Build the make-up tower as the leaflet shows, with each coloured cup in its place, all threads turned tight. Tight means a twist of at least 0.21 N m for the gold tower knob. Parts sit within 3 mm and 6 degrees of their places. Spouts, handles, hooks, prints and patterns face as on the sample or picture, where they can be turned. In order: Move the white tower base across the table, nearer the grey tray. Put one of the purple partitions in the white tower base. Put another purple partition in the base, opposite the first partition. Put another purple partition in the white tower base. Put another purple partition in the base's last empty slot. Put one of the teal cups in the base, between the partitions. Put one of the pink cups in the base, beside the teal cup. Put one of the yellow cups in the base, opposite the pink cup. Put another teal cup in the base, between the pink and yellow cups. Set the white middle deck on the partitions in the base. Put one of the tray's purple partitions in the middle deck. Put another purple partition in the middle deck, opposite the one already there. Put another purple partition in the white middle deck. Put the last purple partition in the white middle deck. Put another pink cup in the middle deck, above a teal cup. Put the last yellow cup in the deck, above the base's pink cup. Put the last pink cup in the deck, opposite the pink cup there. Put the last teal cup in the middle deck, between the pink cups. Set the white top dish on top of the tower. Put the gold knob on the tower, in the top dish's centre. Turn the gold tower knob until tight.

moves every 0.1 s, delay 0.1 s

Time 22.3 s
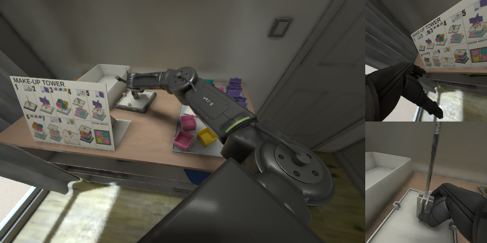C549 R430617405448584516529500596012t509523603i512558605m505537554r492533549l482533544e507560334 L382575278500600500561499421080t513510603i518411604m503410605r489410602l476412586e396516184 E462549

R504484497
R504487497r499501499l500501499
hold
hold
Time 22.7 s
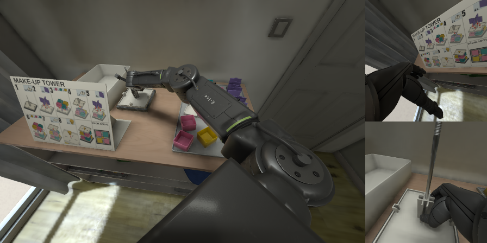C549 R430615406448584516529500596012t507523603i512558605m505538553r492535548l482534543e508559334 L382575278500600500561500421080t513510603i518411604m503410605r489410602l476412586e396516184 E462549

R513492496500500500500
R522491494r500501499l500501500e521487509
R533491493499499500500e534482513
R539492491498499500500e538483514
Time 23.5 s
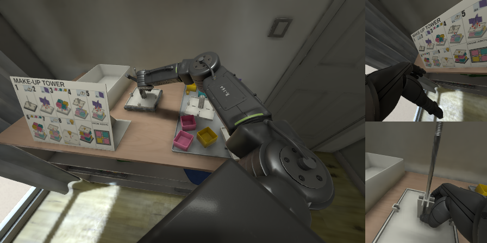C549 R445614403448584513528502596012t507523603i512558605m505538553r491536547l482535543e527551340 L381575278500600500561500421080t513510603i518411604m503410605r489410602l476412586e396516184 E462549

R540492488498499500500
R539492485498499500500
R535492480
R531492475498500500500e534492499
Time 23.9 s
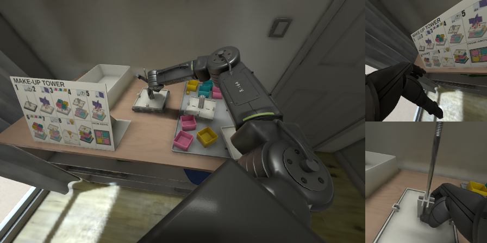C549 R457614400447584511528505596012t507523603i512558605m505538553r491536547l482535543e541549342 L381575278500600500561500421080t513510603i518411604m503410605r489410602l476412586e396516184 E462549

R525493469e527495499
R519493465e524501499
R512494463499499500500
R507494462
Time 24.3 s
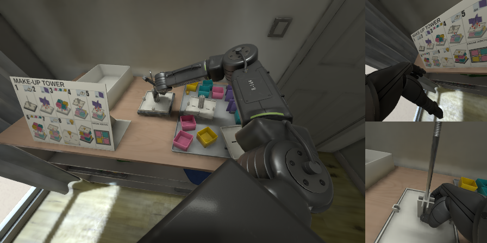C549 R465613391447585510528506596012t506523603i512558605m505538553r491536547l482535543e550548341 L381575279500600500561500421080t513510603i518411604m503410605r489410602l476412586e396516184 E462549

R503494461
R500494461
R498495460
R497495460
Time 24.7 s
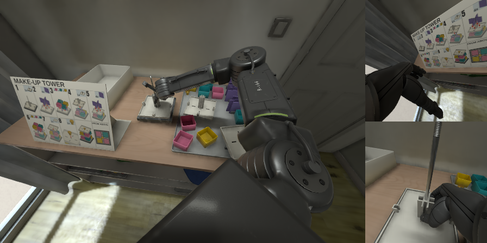C549 R466614380447584509528507596012t506523603i512558605m505538553r491536547l482535543e553549341 L381575279500600500561500421080t513510603i518411604m503410605r489410602l476412586e395516185 E462549

R496495460
R496495461
R496495461
R497495461e492497501
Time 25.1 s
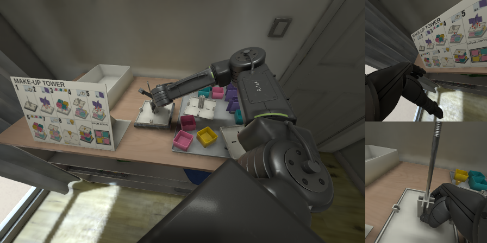C549 R464614368447584509528507596012t506523603i512558605m505538552r491536547l482535543e552550341 L381575279500600500561500421080t513510603i518411604m503410605r489410602l476412586e396516185 E462549

R497495461e490496501
R498495462e489497501
R498495462e488496501
R498495462e484493500
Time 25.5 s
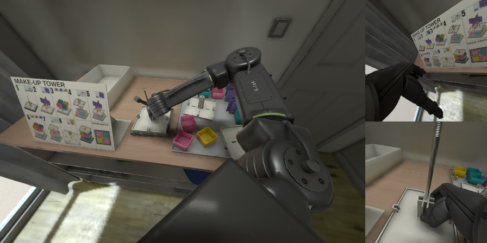C549 R463615356447584509527507596012t506523603i512558605m505538552r491536547l482535543e548550342 L381575279500600500561500421080t513510603i518411604m503410605r489410602l476412586e396516185 E462549

R498495465e484493500
R498495470e485495500
R499495480e490497500
R501495488e495498500
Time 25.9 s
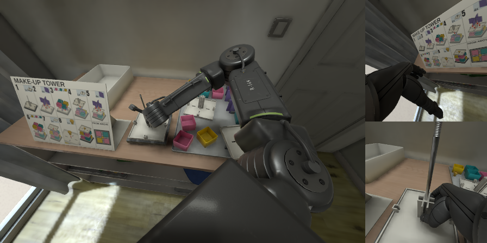C549 R461615346447584509527507596012t506523603i512558605m505538552r491536547l482535543e543548342 L381575279500600500561500421080t513510603i518411604m503410605r489410602l476412586e396516185 E462549

Re499497500
hold
hold
hold
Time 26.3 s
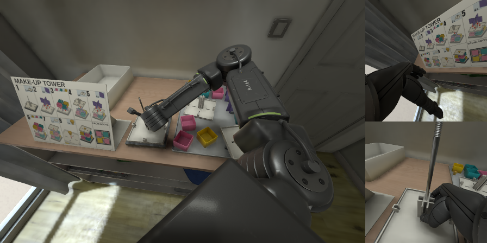C549 R461615344447585509527507596012t506524603i512558605m505538552r491536547l482535543e542548342 L381575279500600500561500421080t513510603i518411604m503410605r489410602l476412586e396516185 E462549

hold
hold
R501493498
hold
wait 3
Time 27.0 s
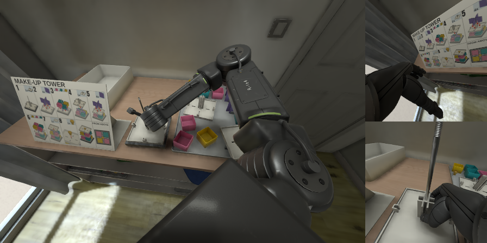C549 R461615344447585509527507596012t506524603i512558605m505538552r491536547l482535543e542548342 L381575279500600500561500421080t513510603i518411604m503410605r489410602l476412586e396516185 E462549

R502495498
R502497498
R502499498
R502500498
R502501498
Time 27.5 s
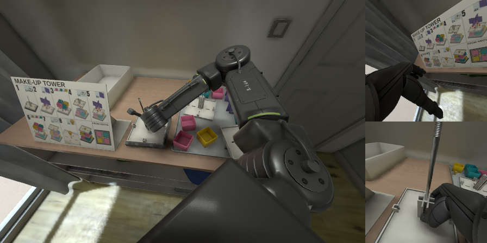C549 R461616344447585509527507596012t506523603i512558605m505538552r491536547l482535543e542549342 L381575279500600500561500421080t513510603i518411604m503410605r489410602l476412586e396516185 E462549

R502501498
R502501498
R502501498
R502501498
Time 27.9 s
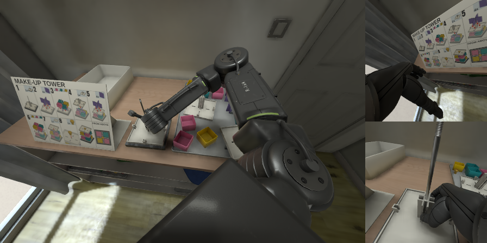C549 R461618344447584508527507596012t507524603i513559605m505538552r491536547l482535543e541550342 L381575279500600500561500421080t513510603i518411604m503410605r489410602l476412586e395516185 E462549

R502503499
R502494499
Rt510537479
hold
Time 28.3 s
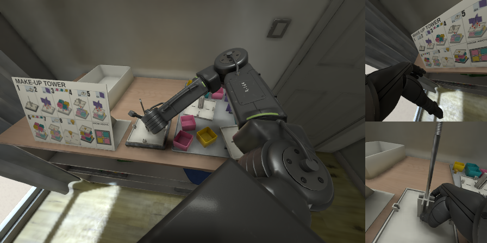C549 R461618344447585508527507596012t507524603i513559605m505538553r491536547l482535543e542550343 L381576279500600500561500421080t513510603i518411604m503410605r489410602l476412586e395516186 E462549

hold
hold
hold
R501500499t506527489i505468487
R501501499t501507498i501492498
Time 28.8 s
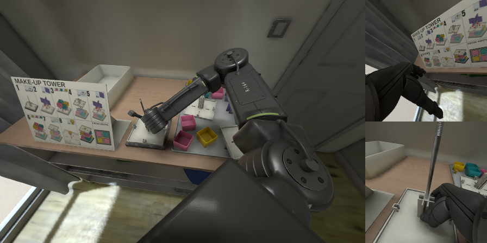C549 R461618344447585509527507596012t507524603i513559605m505538553r491536547l482535543e542551343 L381575279500600500561500421080t513510603i518411604m503410605r489410602l476412586e395516185 E462549

R501502499t500499500i500501500
Rt500499500i500501500
Rt500499500i500501500
R501500499t501498500i500501500
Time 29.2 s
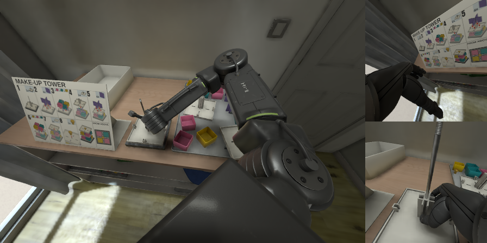C549 R461619345447584509527507596016t507521603i513562605m505538553r491536547l482535543e541551343 L381575279500600500561500421080t513510603i518411604m503410605r489410602l476412586e395516186 E462549

Rt502491500i500506500m500499502r500500501l500500501
R501498499t505483501i500514500m500500505r500497503l501497503
Rt504486501r500498505l500499503
R501496499t503492501i500506500m500498506r500499503l501498505
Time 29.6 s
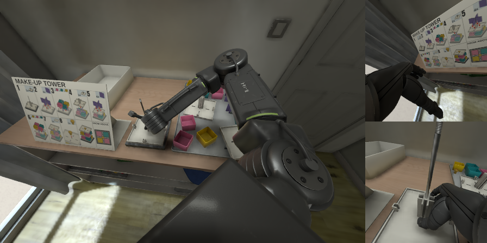C549 R461618345447585509527507596035t511508604i513574605m505537556r492533550l482533545e541551343 L381575279500600500561500421080t513510603i518411604m503410605r489410602l476412586e395516186 E462549

R506491498i500498500m500498506r500500502
R511484496t501501500i500496500m500500507r500500502l501499503
R517477495t501501500m500501505e519487498
R521472493m500501501r500500502l500500501e521481496
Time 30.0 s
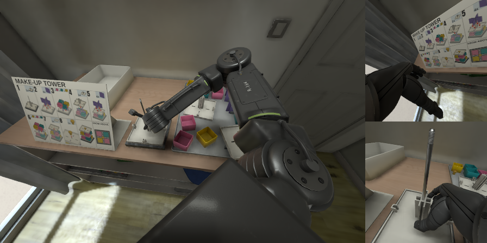C549 R463614344447584509527507596035t512507604i513572605m505536563r492533553l482532549e545549343 L381576279500600500561500421080t513510603i518411604m503410605r489410602l476412586e395516186 E462549

R523467493500500498500r500500502l500500501e521471494
R523463492500501496500e517462491
R522456493500501492500e512450486
R520450493500502488500r500500501e506439480
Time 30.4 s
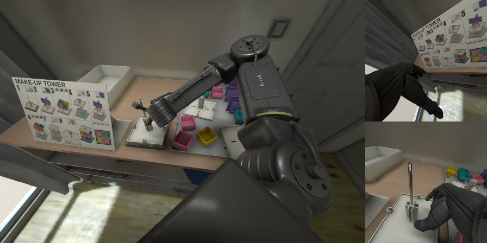C549 R470603342450586509528506596035t512507604i513572605m505537563r492533555l482532550e551538340 L381575279500600500561500421080t513510603i518411604m503410605r489410602l476412586e395516186 E462549

R519445493500502485500e503434474
R518444493500503484500e502435469
R515451494500503486500e502445470
R512462495500502489500e501458474
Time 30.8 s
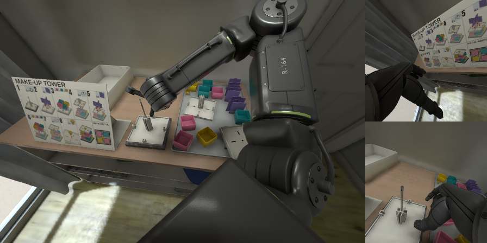C549 R476586340464593510531501595035t512507604i513572605m505537563r492533555l482532550e552518332 L381575279500600500561500421080t513510603i518411604m503410605r489410602l476412586e395516186 E462549

R508476497e500474483
Re500487491
hold
hold
